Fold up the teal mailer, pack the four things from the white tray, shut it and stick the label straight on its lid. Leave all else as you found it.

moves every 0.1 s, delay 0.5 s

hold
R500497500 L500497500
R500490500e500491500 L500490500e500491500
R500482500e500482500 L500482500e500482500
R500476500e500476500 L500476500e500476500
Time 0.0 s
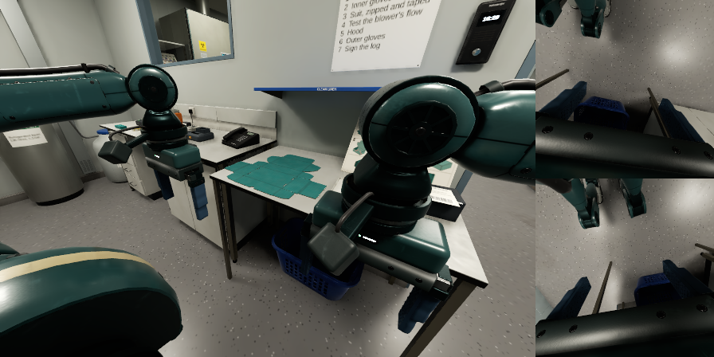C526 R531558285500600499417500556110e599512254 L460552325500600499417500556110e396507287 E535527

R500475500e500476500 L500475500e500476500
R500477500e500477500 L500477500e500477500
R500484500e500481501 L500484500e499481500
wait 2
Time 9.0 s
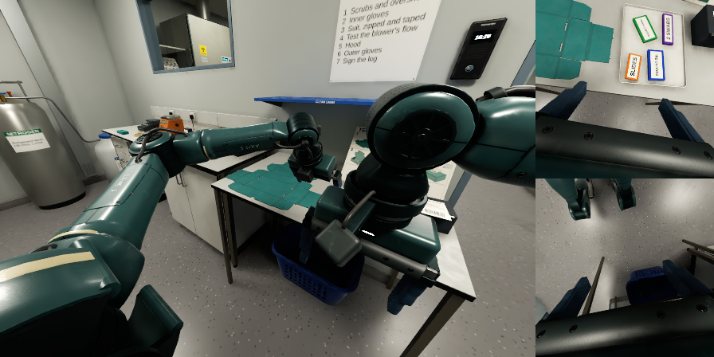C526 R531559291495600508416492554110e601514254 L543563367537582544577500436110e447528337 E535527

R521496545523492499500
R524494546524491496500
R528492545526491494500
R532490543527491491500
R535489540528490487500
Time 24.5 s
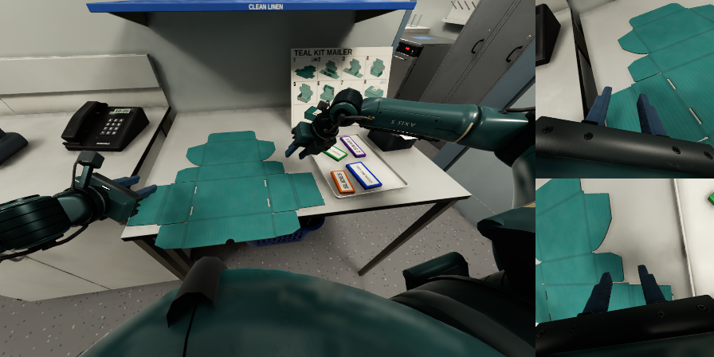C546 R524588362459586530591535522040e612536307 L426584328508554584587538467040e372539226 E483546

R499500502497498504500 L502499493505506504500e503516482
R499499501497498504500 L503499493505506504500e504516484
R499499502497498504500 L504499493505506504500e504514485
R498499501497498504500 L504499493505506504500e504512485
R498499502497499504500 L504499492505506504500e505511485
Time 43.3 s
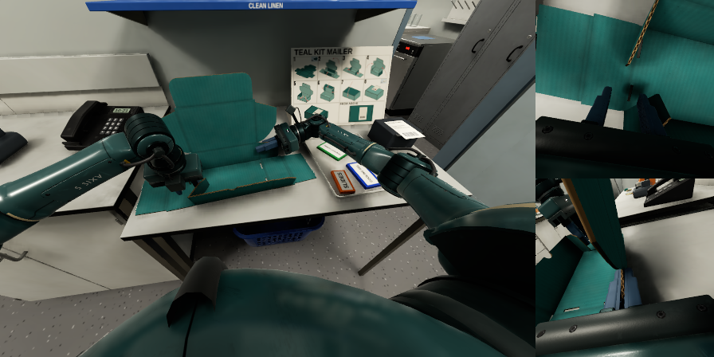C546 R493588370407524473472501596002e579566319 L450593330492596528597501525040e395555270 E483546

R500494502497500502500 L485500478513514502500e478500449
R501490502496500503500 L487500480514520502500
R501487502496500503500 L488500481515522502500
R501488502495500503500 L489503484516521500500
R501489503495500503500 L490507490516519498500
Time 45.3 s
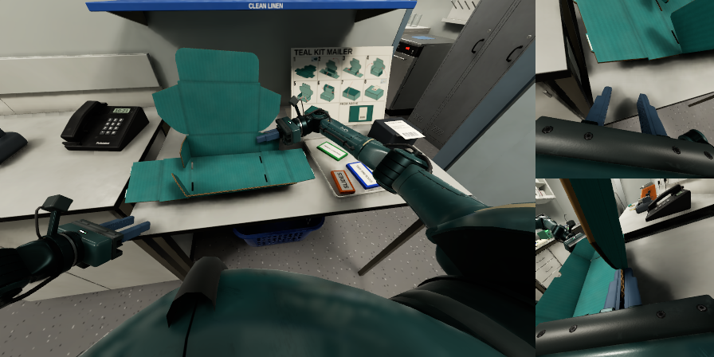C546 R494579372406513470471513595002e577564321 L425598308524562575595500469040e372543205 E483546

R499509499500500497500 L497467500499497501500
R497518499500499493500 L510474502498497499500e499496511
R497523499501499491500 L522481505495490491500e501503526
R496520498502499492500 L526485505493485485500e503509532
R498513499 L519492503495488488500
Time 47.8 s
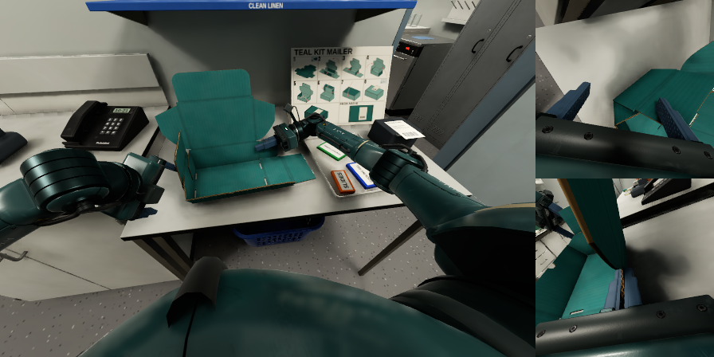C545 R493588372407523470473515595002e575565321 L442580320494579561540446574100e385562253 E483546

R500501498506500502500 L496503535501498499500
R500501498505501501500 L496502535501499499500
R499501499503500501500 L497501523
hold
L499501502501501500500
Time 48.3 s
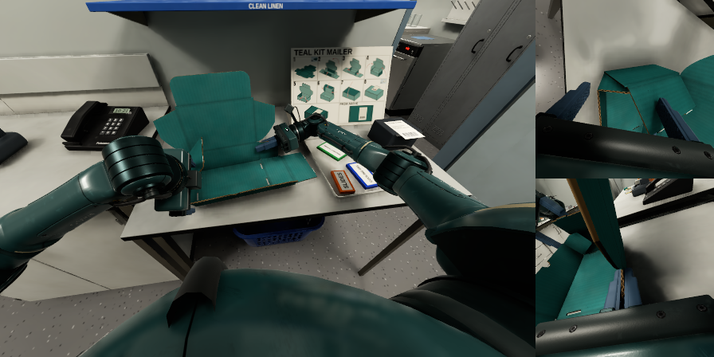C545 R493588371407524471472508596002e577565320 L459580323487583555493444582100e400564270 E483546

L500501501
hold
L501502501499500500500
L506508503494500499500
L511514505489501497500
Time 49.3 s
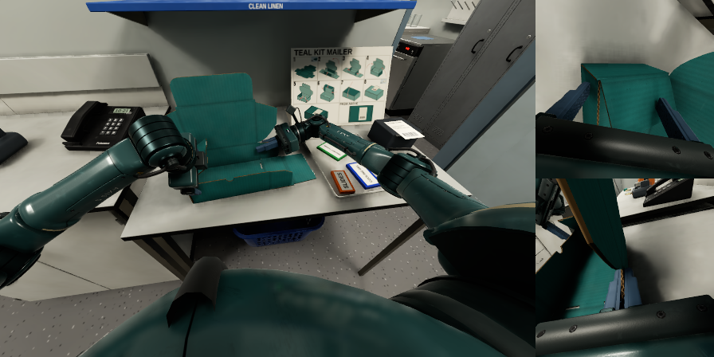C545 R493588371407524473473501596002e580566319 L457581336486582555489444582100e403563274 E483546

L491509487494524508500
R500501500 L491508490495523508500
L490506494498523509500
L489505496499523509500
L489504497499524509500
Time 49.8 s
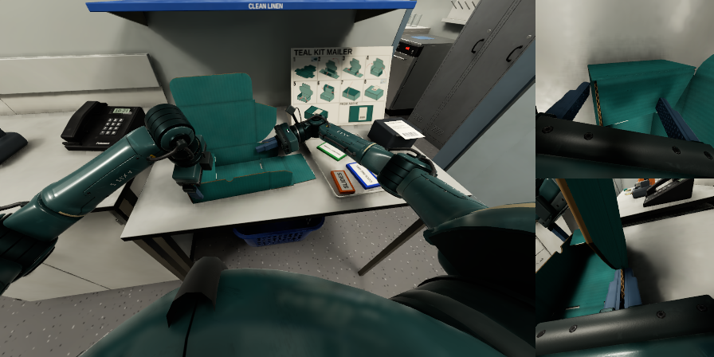C545 R493588371407524473473501596002e579566319 L459588337491593536500464593100e405563276 E483546

L489503503500525511500
L488501510501527513500
L488500514501528513500
L488501515501528513500
L489502520502524512500
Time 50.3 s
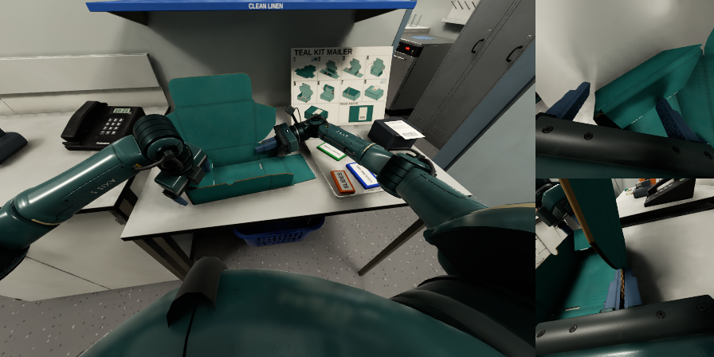C545 R493588370407524473472501596002e579566319 L455591333492594534543472586100e399560272 E483546

L490503525502520511500
L491504528502517510500
L492504526502516509500
L495502517502510506500
L497501507
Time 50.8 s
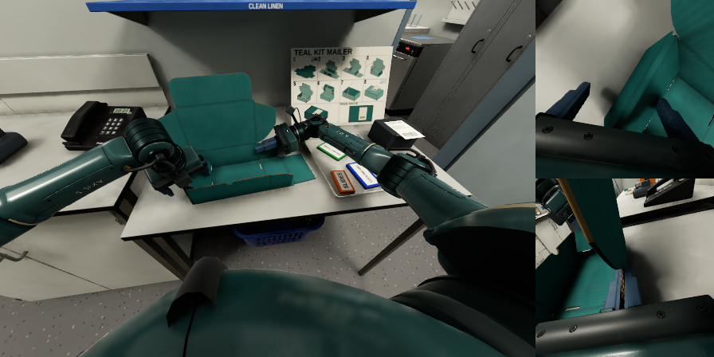C545 R493588370407524473472501596002e579566319 L449592336490591540582485556100e395555270 E483546

hold
hold
hold
L502500501500500500460
L504500501500500500460
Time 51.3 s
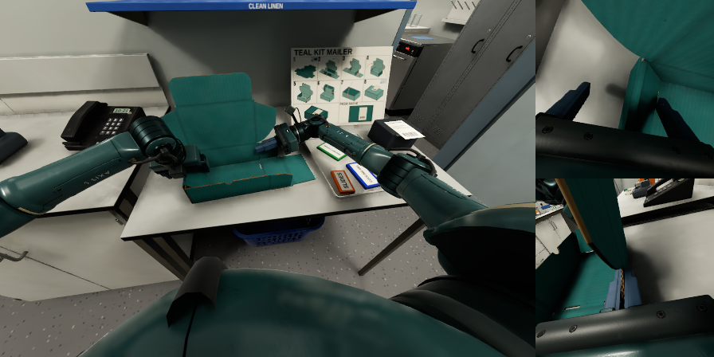C545 R493588370407524473473501596002e579566319 L445593349489588547597500523100e396553272 E483546

L505500501500500500460
L504500501500500501460
L503500501500500501460
L503499501500500500460
L501499500500500500460
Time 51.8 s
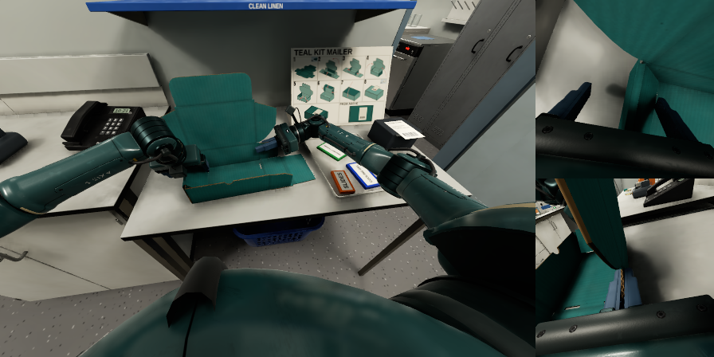C545 R493588370407524473473501596002e579566319 L445594349489588547597500523092e396553272 E483546

L500498500500500500460
L499497500500500500463
L499497500
L499498500
R502501500501500499500 L499498500
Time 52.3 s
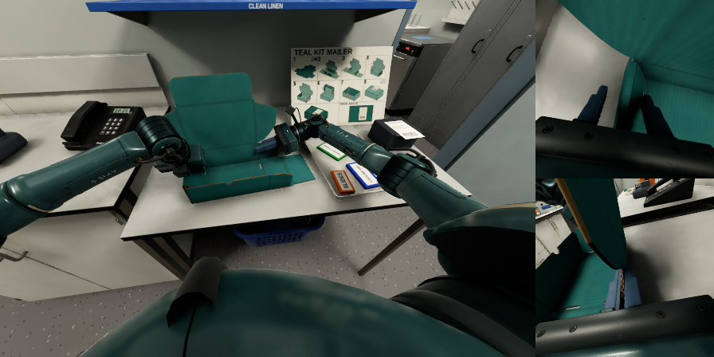C546 R493588370407524473472501596002e579566319 L447593350488587547597500523052e397553273 E483546

R501501500
hold
hold
L501499500500500500497
L501500500
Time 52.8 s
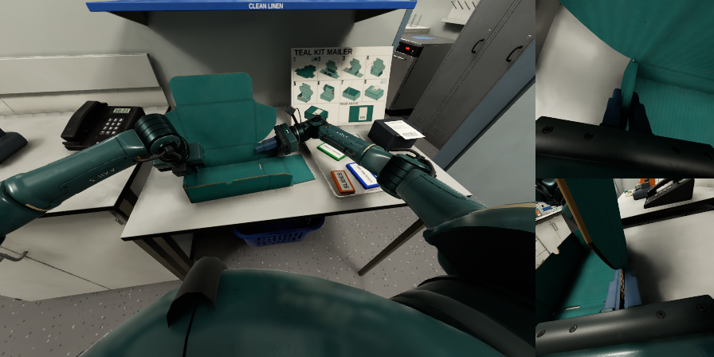C546 R493588370406523473472501596002e579567319 L447592350489587547597500523013e397553273 E483546

L501507501
L501515501
L501520500
L500524499
L500525499
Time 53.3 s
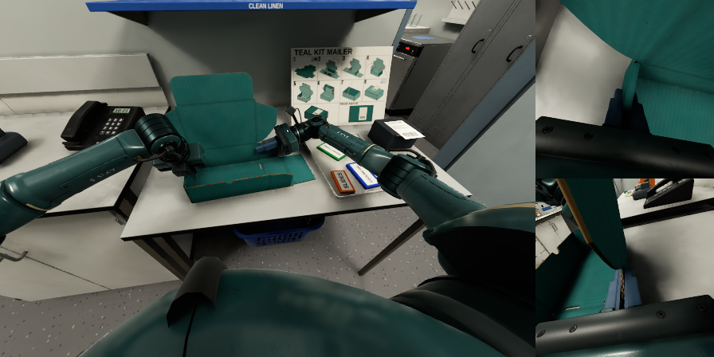C546 R493588370406523473473501596002e580567319 L447592350488587547597501523009e397552273 E483546

L500525499498500500508
hold
hold
hold
hold
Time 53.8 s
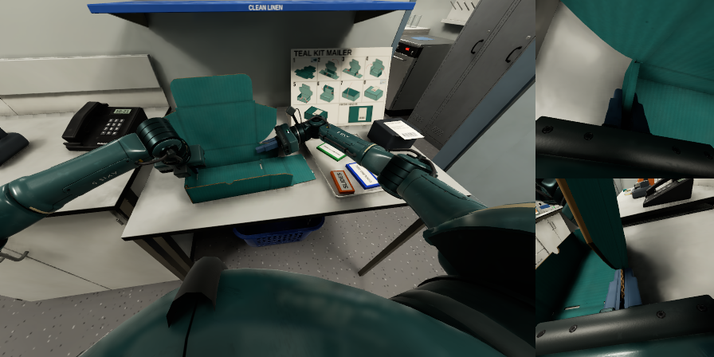C545 R493588371406524474473501596002e579567320 L447594351488586549597500523009e397554274 E483546

hold
L500516501501500501510
L500518501501500501505e500503499
L499518501
L499520501
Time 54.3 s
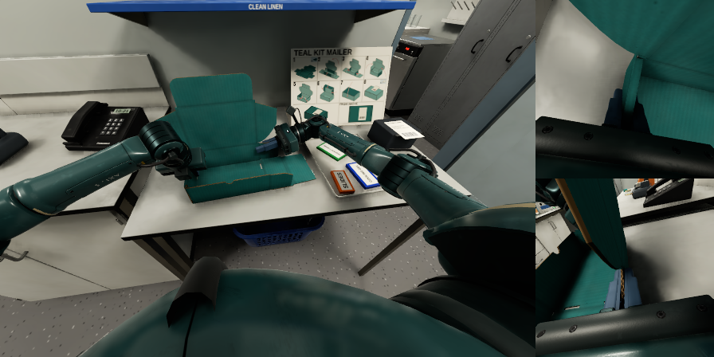C545 R493588371407524474473501596002e580566319 L447596350489588547597500523009e397555273 E483546

hold
hold
L498518502503499502500
hold
hold
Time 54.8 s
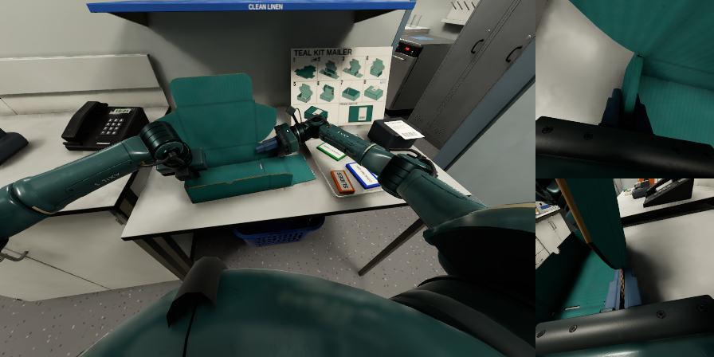C545 R493588371407524474473501596002e580566319 L447597350490588546597500522014e397554274 E483546

hold
hold
hold
hold
R499501501500499500537 L499513502502499503495
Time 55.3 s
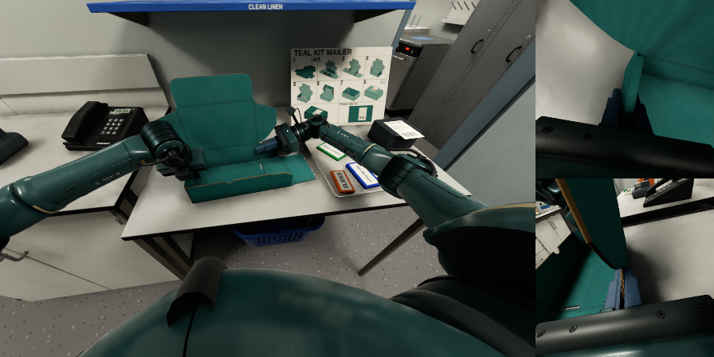C545 R493588371406524474473501596002e580566319 L447597350491589544597499522014e398554274 E483546

R501502501500500498500 L500508501500500504500
R512504503503501488500e513484503 L500507501501500503495
R526505506506502476500 L500506501502499502497
R533504508508502470500
R532506506507504470500 L499506501502499502497
R520504497503513477500
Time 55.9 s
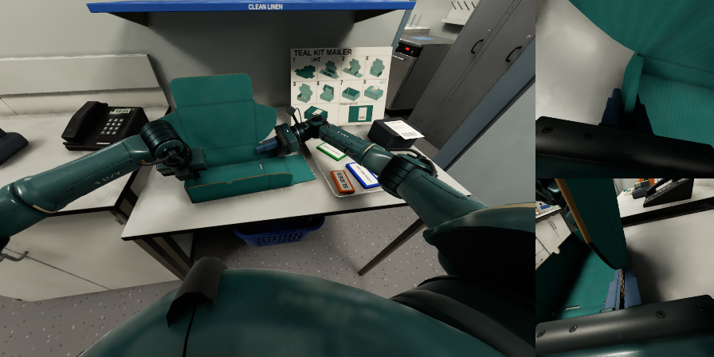C545 R493588371407524474473501596002e579566320 L447597350491589544597499522014e398554274 E483546

R506502486501523485500
R498501478500528489500 L499506500502499502497
R497500477500530491500
R493500480499530493500
R490500486498530495500
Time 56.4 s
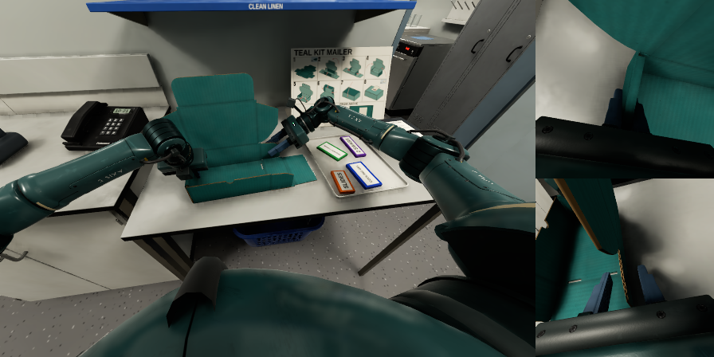C545 R505590373422559480476501597039e589554320 L448598349489590542598501522009e399553274 E483546

R488500490497530496500
R487501492497530496500
R487500493497528497500
R486499495497526497500
R486498496497525498500
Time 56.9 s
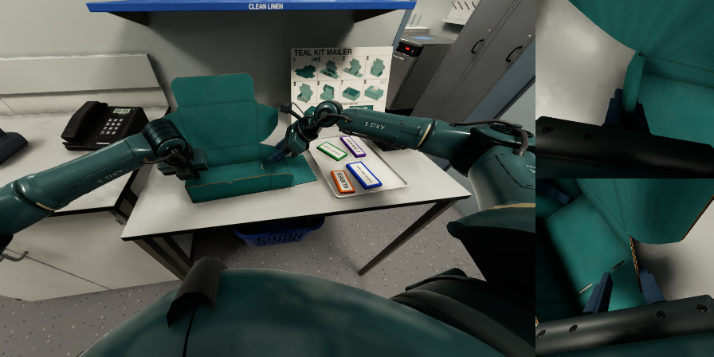C545 R506591364437576516524500597040e604545314 L448598349489590542598501522009e399553274 E483546

R485498495498525498500
R477498498502527500500e460502518
R467496501507528503500e448504519
R466496508509522505500
R473497513509515504500
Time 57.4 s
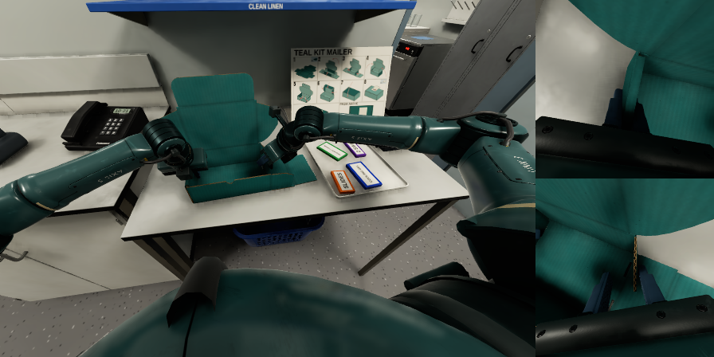C545 R500591360457581540569500573040e597543318 L448598349489590542598501522009e399553274 E483546

R483500515507508502500
R490501512504504501500
R496501507
R500499502500501500500
R509491495495499498500
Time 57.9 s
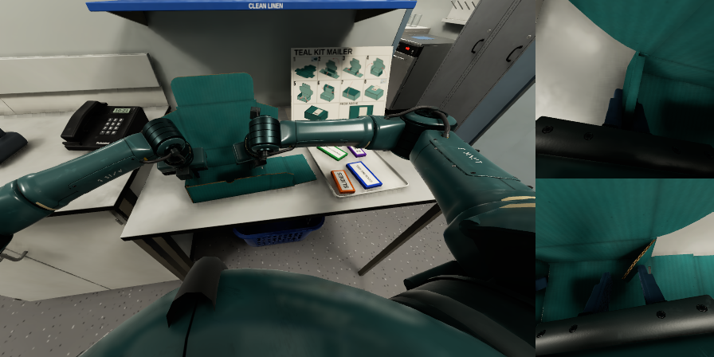C545 R488588359477576561593499536040e576545326 L448597349489590542597501522009e399553274 E483546

R519482488489498497500
R526476484485498496500
R527477483485498495500
R530484480488500496500
R533492476492502498500
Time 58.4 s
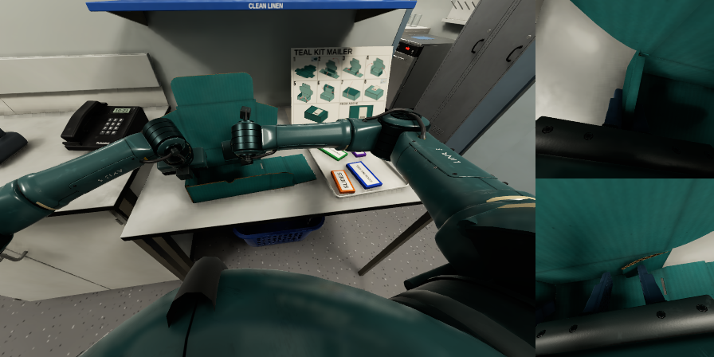C545 R483588364481572567596499528039e569546328 L448597349489590542597501522009e399553274 E483546

R535496474494504499500
R534497474495504498500e528494490
R534497474495504498500e527493489
R534498475495504498500
R531503477497503499500
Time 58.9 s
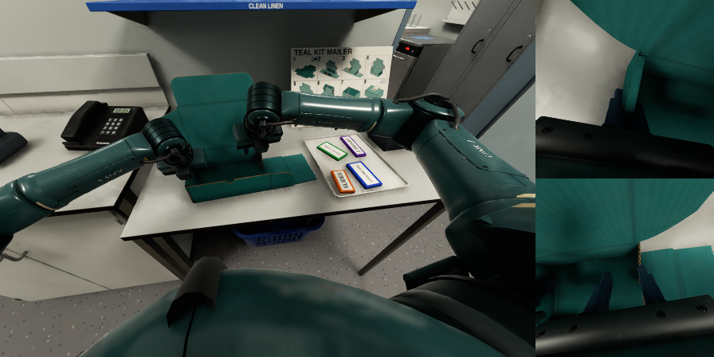C545 R495578356485585550595499531039e579539326 L448597349489590542597501522009e399553274 E483546

R526507479500501500500
R524512480501501500500
R522513483502500500500
R516521490
R509530499
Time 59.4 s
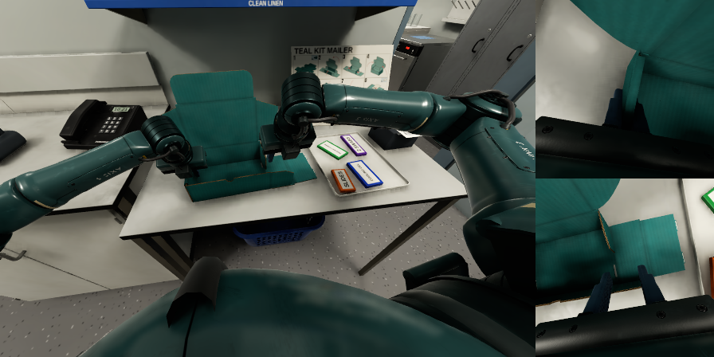C545 R513575343490590543597499524039e593536321 L448596349489590542597501522009e399552275 E483546

R505536504
R503536507499500500500e503510495
R496524521495500499500
R487509536490500498500
R477501538485500497500
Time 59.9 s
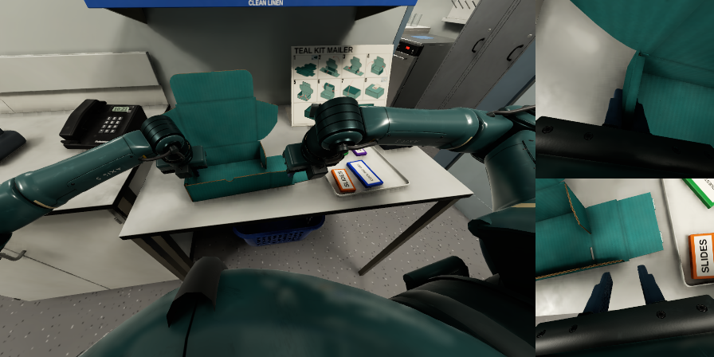C545 R525579334490589545597499523039e606538313 L448596349489590542597501522009e399552275 E483546

R470498528484500496500
R463496516484500496500
R459495506484501497500
R461495493486501497500
R467497481488500497500
